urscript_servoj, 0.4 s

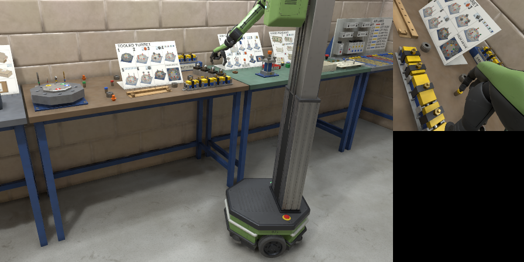R joints -50 75 118 -49 93, 310 -446 1014, -1 -9 -100, 90 -44 3, 44, tips 14 6 121, 15 87 123, 7 43 74, -10 41 66. Torso joints 928. Base. Camera 529 1671 1472, -4 -91 -41, -100 3 3
servoj([-0.8738, 1.3095, 2.0575, -0.8465, 1.6165])
rq_move(139)
set_thumb([0.014, 0.006, 0.121])
set_index([0.015, 0.087, 0.123])
set_middle([0.007, 0.043, 0.074])
set_ring([-0.010, 0.041, 0.066])
set_torso([0.928])
set_base([0.000, 0.000, 0.0000])

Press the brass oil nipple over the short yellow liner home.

servoj([-0.9981, 1.5445, 2.1230, -0.9319, 1.8715])
rq_move(130)
set_thumb([0.015, 0.004, 0.124])
set_index([0.016, 0.090, 0.124])
set_ring([-0.010, 0.041, 0.065])
set_base([0.000, 0.000, -0.0003])
